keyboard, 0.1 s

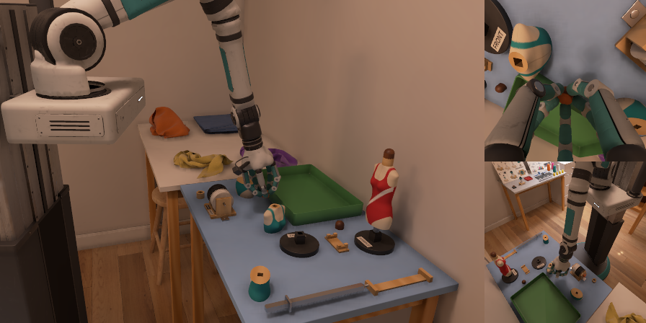R 84 528 1117, 27 96 0, 1 0 100, 19, tips 0 -17 147, 16 -5 146, 10 14 146, -11 15 147, -17 -5 146. Base. Camera 615, 1 36 93, 100 -2 0

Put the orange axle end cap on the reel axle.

> a9 r11 s7 i6 e1 j2 x15
